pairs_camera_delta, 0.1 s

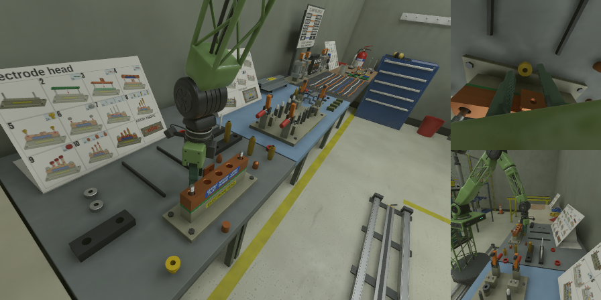R -82 84 597, -12 83 55, 13 -53 84, 42. Base. Camera 446, 12 -83 -55

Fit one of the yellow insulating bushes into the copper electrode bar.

position x=-2 y=+13 z=+8 | base forward=+0 left=+0 turn_left=+0.0
